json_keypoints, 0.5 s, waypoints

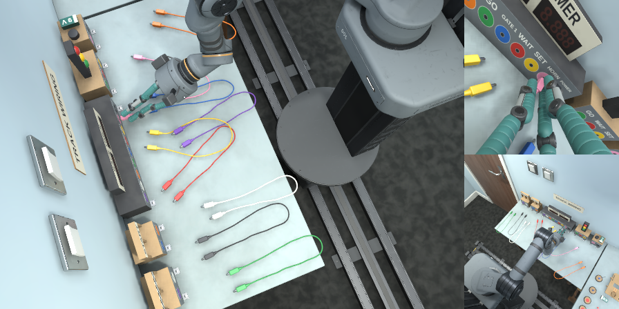R 685 -123 48, 88 3 -48, 48 2 88, 14. Base. Camera 575 348 1078, -10 -25 -96, -93 37 0
{"arm": {"points": [579.8, -126.4, 105.6, 677.1, -123.0, 33.4, 693.3, -122.4, 63.3]}, "base": [0.0, 0.0, 0.000]}

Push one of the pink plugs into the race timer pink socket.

{"arm": {"points": [603.1, -123.7, 109.5, 703.9, -120.2, 43.6, 713.5, -119.8, 61.5]}, "base": [0.0, 0.2, 0.000]}
